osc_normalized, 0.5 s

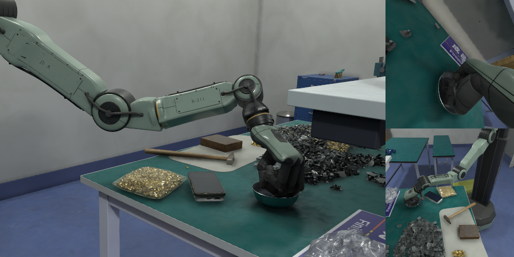R 800 -204 15, -16 -14 -98, 66 -75 0, 0, tips 22 47 128, 25 66 131, 8 53 86, -14 48 77. Camera 554 -1070 370, 5 97 -22, 100 -4 4

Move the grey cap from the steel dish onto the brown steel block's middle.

[-0.001, 0.000, 0.230, 0.000, 0.000, 0.000, 1.00, 0.005, -0.003, 0.006, 0.000, 0.000, 0.000, 0.001, 0.001, -0.034, 0.000, 0.007, -0.029]
